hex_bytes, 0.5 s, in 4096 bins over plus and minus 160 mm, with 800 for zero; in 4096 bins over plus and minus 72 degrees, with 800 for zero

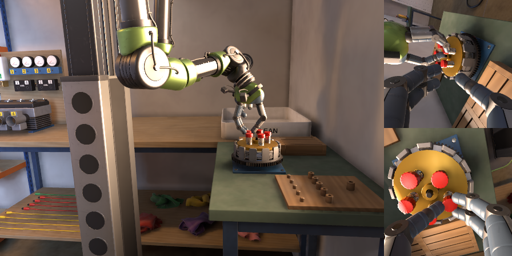R 185 198 907, -1 100 0, -93 -1 37, 10, tips 0 -13 144, 12 14 146, -12 12 146. L 195 151 1030, -2 48 -88, -14 87 48, 20, tips 0 19 146, 12 -18 146, -12 -18 147. Base. Camera 1167, -1 20 98, 100 3 0

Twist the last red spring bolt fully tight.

8187F07FC810806B4AFFF8008187F38007F78018007D67E880C7FC800800800800D68800800800800800800800800800800800800
